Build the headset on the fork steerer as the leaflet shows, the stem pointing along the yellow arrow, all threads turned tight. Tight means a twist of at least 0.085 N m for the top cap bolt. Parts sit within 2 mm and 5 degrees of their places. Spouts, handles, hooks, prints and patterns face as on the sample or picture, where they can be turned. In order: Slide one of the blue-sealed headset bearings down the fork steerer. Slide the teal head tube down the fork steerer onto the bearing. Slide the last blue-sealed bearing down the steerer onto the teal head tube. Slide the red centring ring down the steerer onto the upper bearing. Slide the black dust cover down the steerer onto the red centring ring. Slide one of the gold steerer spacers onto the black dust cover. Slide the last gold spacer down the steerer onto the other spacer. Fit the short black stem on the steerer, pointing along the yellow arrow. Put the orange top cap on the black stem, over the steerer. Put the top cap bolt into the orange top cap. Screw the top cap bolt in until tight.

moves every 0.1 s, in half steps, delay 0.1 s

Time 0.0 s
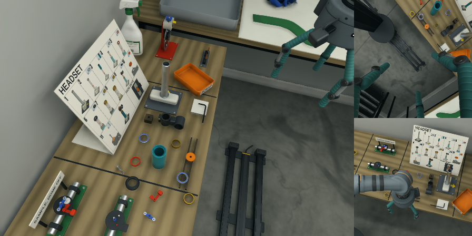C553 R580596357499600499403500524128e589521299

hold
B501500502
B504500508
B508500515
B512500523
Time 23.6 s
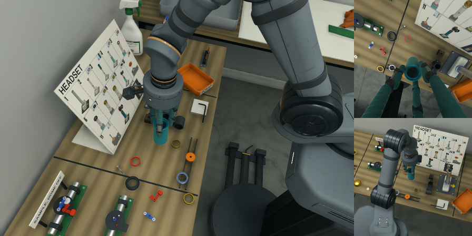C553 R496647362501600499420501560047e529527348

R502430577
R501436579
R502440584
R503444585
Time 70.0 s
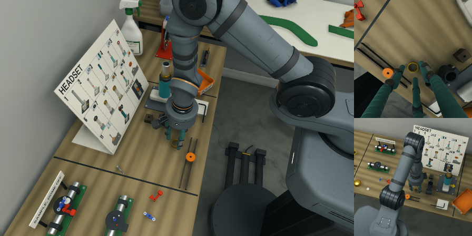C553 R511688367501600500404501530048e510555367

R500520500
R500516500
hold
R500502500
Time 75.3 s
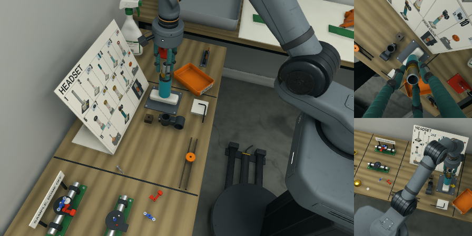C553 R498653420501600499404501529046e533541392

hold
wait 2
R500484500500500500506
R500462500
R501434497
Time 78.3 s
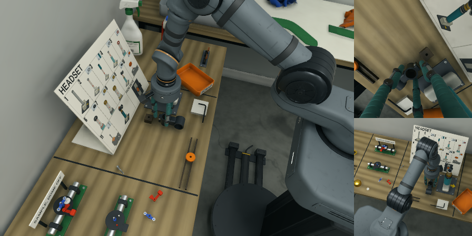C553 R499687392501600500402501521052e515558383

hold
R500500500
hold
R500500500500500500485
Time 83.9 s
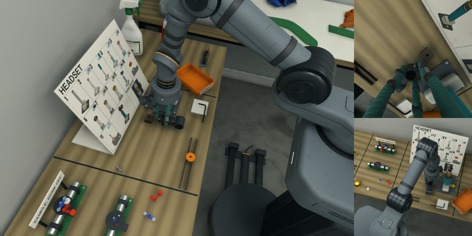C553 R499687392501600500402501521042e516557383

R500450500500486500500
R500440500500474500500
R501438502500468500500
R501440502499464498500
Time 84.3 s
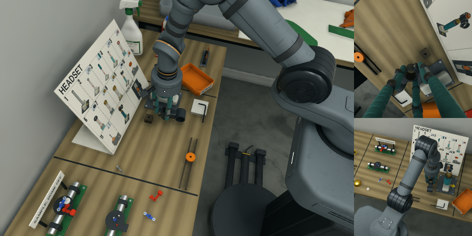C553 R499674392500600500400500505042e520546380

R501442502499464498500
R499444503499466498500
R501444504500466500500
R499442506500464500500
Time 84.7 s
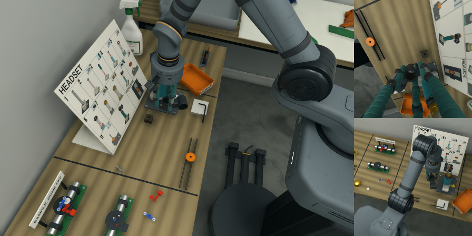C553 R499663393500600500402500481042e525540379

R499444506499464498500
R500444507499464498500
R498444508500466500500
R500442510500466500500
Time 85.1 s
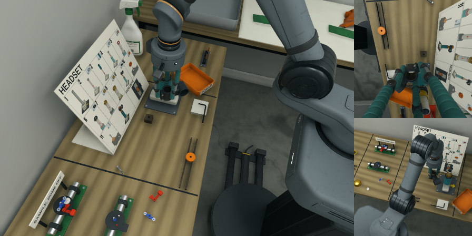C553 R498649394500600499413500452042e534531376

R501444512500464500500
R499446516500464500500
R498448518501466497500
R499448523501466497500
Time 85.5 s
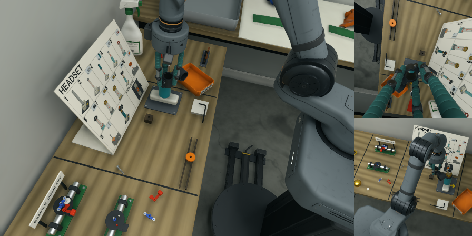C553 R498638397500600499427500432042e539527376

R499452530500464500500
R498458536500464500500
R497474546500466500500
R498490553500464500500
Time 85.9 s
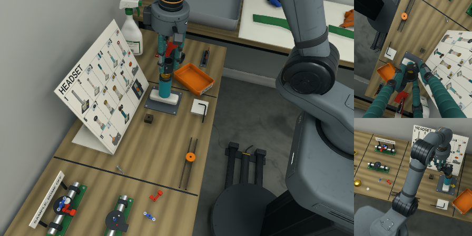C553 R498627405500600499450500413042e543526379

R497510556500464500500
R496524551500466500500
R497530541501474502500
R498528533501484502500
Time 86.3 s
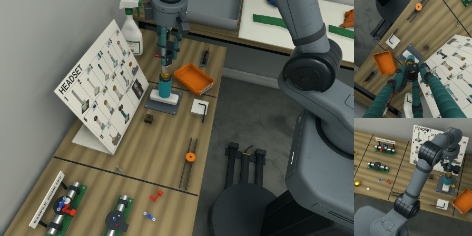C553 R498631415501600498471499404042e541530386

R499516520
hold
hold
hold
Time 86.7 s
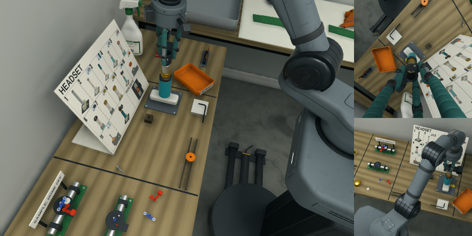C553 R497634419500600499476499403042e540533389

hold
hold
R500510500502500499500
R501518497
R501520497
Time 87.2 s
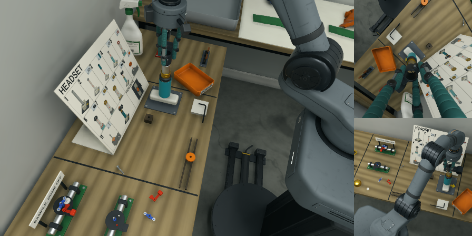C553 R497635419500600499476499403042e540533389

R500520500
R500520500
R498522501
R500524500
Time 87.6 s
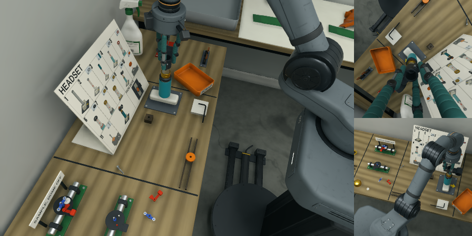C553 R497639419501600500476500403042e538535390

R500528500
R500524500
R500516500
hold
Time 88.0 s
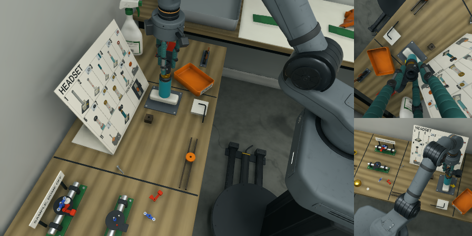C553 R498645419501600500476500403042e537537391

R499502498
hold
hold
R500502500500500500516
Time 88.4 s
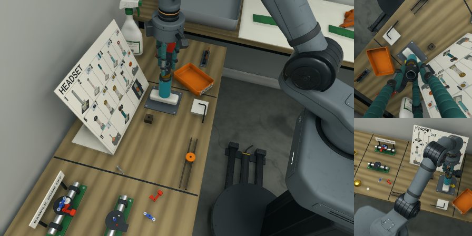C553 R498646419500600500476500403042e536537391

hold
hold
hold
hold
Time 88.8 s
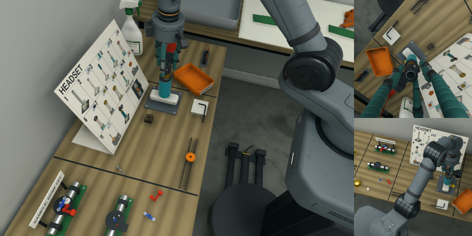C553 R497646419500600500476500403058e536537391

hold
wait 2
R500482500
R499462498
R503442491
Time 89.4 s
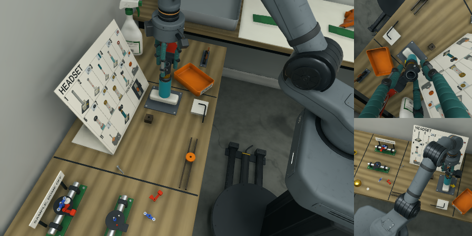C553 R497643419500600500476500403058e538535390

R508432480
R520454455
R529486429
R533516414
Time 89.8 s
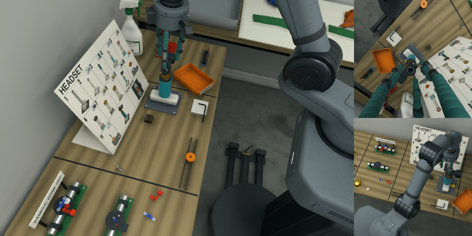C553 R500632414500600500476500403058e542529385

R534536408
R536548412
R536554414
R535560417
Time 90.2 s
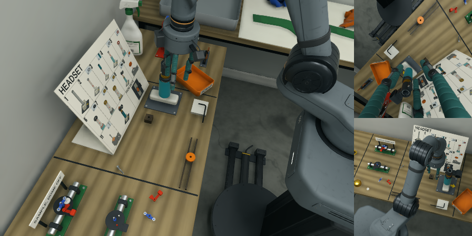C553 R508641392500600501476501403058e544523373

R532562417
R532564420
R531564425
R528558435
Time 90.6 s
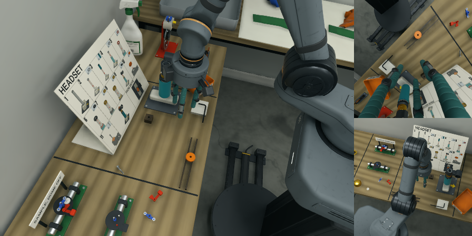C553 R515655374501600501476501403058e535527366

R523550445e462532480
R517546451
R517540464
R514534471500500500500
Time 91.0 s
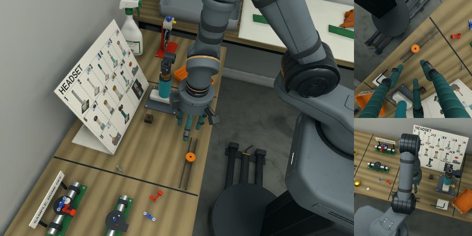C553 R520666362501600500476500403058e526534361

R511528473
R509528474
R510530476
R509536474
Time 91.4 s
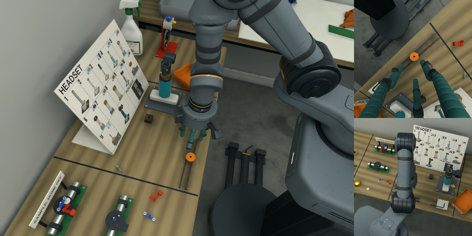C553 R522673356501600500476501403058e519540355

R509544474
R507534483e514534478
hold
hold
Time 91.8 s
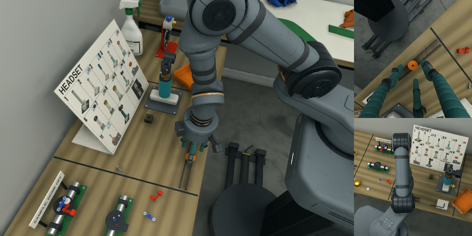C553 R524680352501600501476501403058e519547351

hold
Re526498502
hold
R501506502500500500490
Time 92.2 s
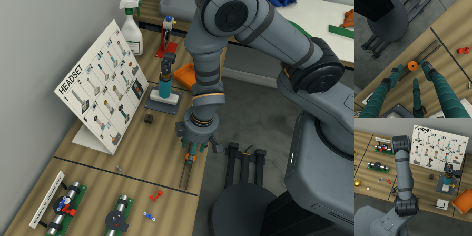C553 R524680352501600500476501403058e519547351

R500526500
R499542498
R500538500e493538497
R500526500e502528499
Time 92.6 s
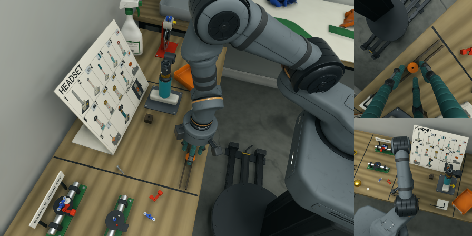C553 R524685352501600501476501403048e516552351

hold
R500502500
hold
hold
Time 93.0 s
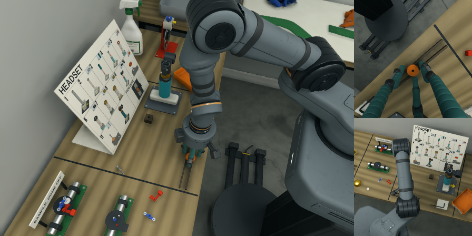C553 R524689352501600501476501403048e516556351

R500500500500500500482
hold
hold
hold
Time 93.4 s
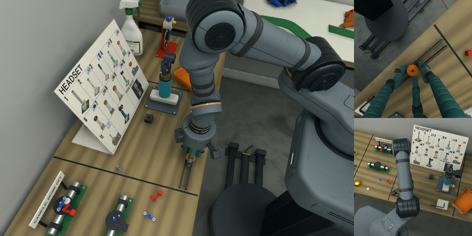C553 R524689352501600501476501403042e516556351

hold
hold
R500496500500500500495
R500482500
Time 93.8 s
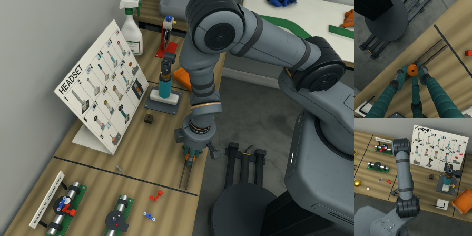C553 R524689352501600501476501403033e516556351

R497462507
R493440522
R487424538
R481418550
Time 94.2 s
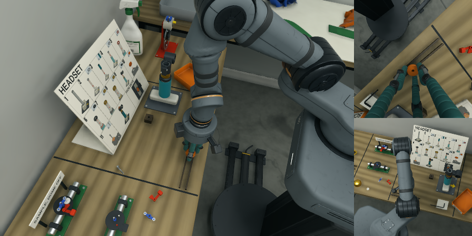C553 R523680354501600501476501403033e521547354

R478420556
R476424560500500500500
R475426566
R472428573
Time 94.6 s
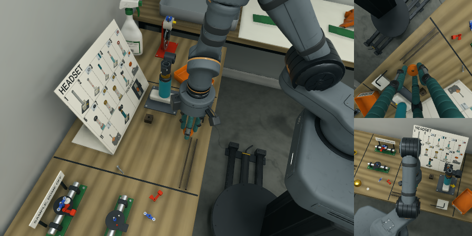C553 R518661367500600499476500403033e538529367

R472430575
R470432577
R469438578
R466442582
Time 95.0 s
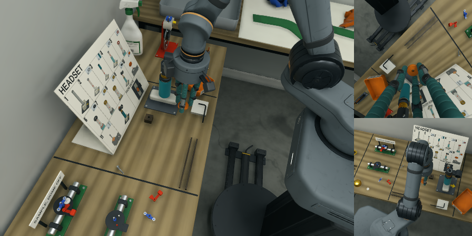C553 R512645383500600499476499403033e547524375

R466450584
R465458590
R464470593
R464488596
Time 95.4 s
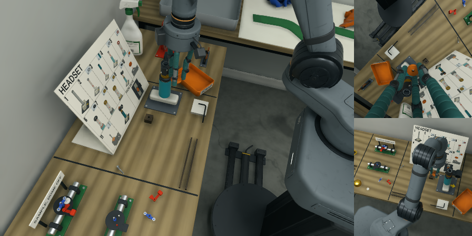C553 R505635402501600499476499403033e547527383

R465504590
R472514568
R481518543
R493510517
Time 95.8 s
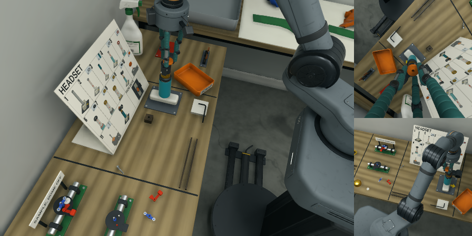C553 R499635418501600498476498403033e543534391

R498502504
R500500500
hold
R500502500
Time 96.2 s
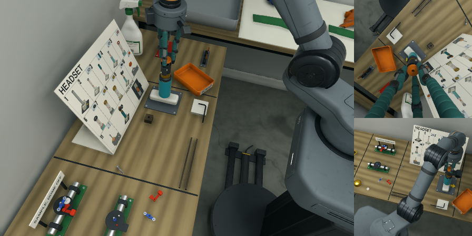C553 R498636420500600499476499403033e542535392

R500508500
R500514500
R500514500
R500512500
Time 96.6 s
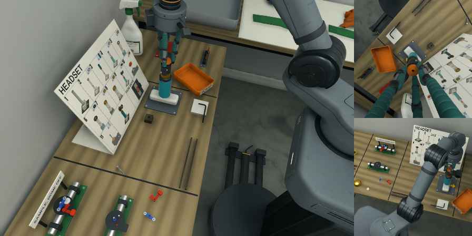C553 R498639420500600499476499403033e541536392

hold
R500502500
hold
hold
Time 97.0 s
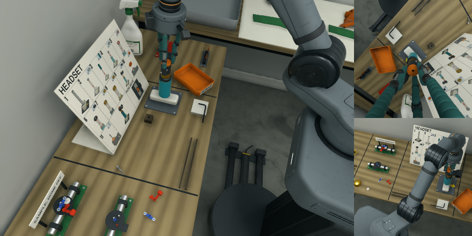C553 R498640420500600499476499403033e541537393

R500500500500500500513
hold
hold
hold
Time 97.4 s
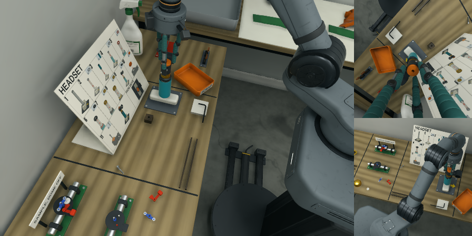C553 R498640420500600499476499403046e541537393

hold
hold
R500484500
R498470494
R490464475
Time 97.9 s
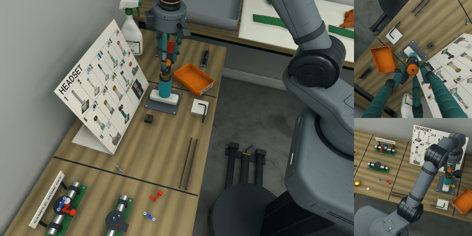C553 R498636420500600499476499403046e542535392

R479468456
R468490432502502499500
R461516415
R459534412500502500500
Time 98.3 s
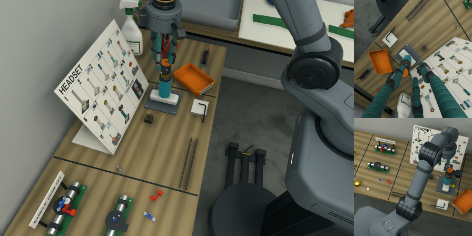C553 R491634406500600500475500403046e538533383

R461542415
R462548417
R461550420498502501500e463526467
R464552420
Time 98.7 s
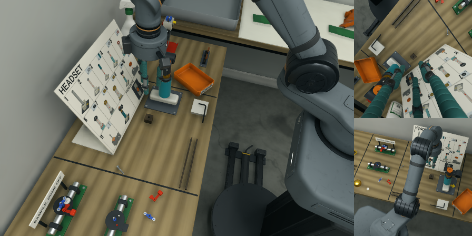C553 R484643390501600500474500403046e531535376

R465554425
R463556421500502500500
R464558423
R465558425
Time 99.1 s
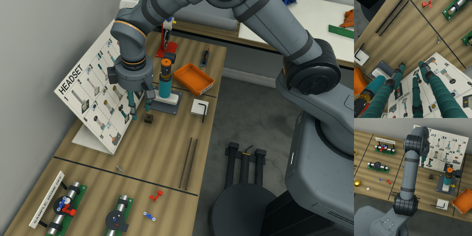C553 R474657371502600500472501404046e519545365

R465560425499502503500
R465560425
R465562425
R465564429
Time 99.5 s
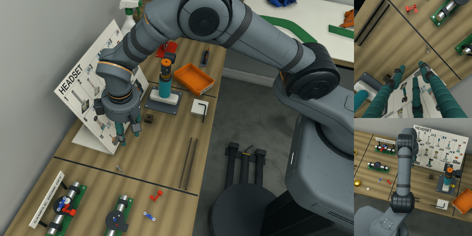C553 R467671354501600500472501404046e509556353

R468564432498502501500
R474556445
R481542462
R490522482
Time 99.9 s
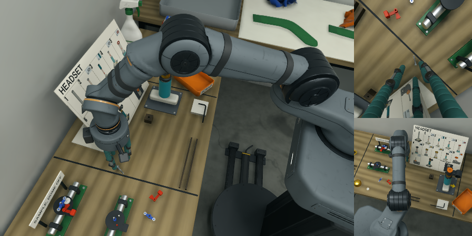C553 R461683342502600500471500404046e503569345

hold
hold
hold
R500516500501500502480
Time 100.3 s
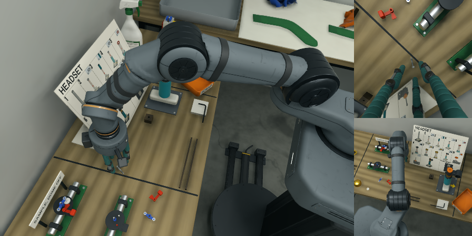C553 R461684341501600500471500404046e503569344

R500532500
R500534500
R500528500
R499520498
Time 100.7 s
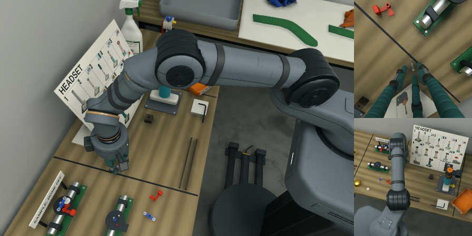C553 R461691341501600500471500404026e502574344

R499514498
R500508500
hold
hold
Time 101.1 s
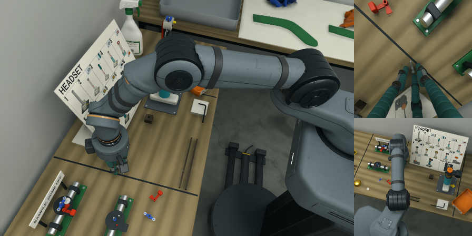C553 R461692341500600500471500404026e502576344

R500504500500500500490
R500504500500500500490
R500504500500500500490
R499504503500500500486
hold
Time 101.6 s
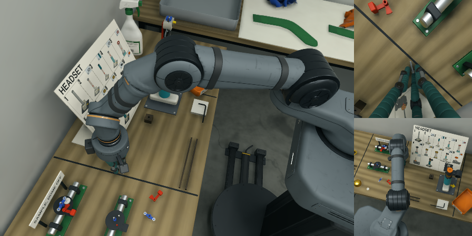C553 R461692341500600500471500404015e501576344

hold
hold
hold
R500500500500500500497
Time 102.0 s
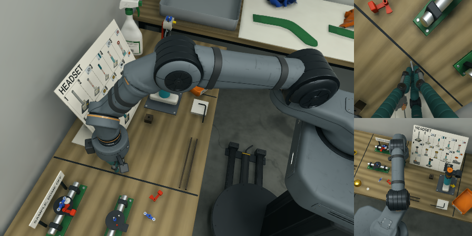C553 R461693341500600500471500404008e501576344

hold
R500492500
R500476500
R502454503503500501500
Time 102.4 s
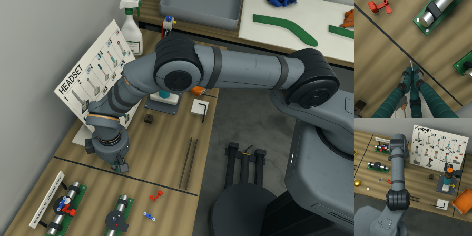C553 R461691341501600500471500404008e502574344

R505430511508502504500
R510420522516504509500
R518428536525506512500
R521442544531506513500
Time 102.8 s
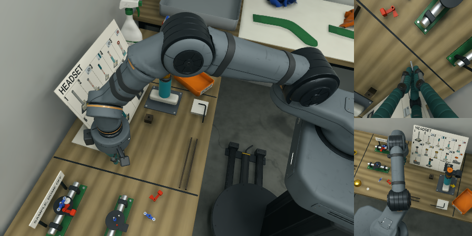C553 R462676345495600509468507405008e507558342

R520448547532506514500
R521450551531506517500
R523450555531506517500
R527452557531508517500
